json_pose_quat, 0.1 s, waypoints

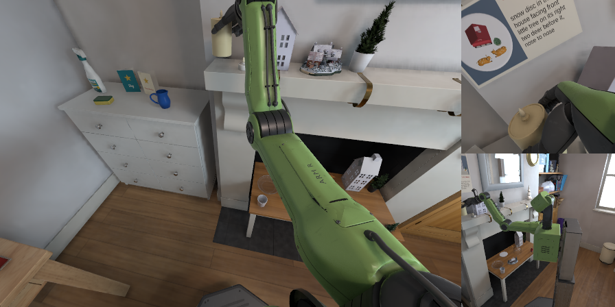R 778 -162 864, 68 54 -49, 61 -79 -3, 61, tips 15 7 125, 23 84 125, 6 83 125, -10 44 55. Base. Head -14 45. Camera 130 -20 951, 69 -17 -70, -25 -97 0
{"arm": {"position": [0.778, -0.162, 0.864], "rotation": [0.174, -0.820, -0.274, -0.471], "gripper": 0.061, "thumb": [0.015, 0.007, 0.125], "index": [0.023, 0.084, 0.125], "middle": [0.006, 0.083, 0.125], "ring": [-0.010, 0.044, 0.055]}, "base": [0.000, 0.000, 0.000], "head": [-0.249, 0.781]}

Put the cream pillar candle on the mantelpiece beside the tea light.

{"arm": {"position": [0.802, -0.177, 0.831], "rotation": [0.165, -0.820, -0.277, -0.473], "gripper": 0.047, "thumb": [0.017, 0.037, 0.121], "index": [0.021, 0.069, 0.124], "middle": [0.006, 0.069, 0.123]}, "head": [-0.248, 0.779]}
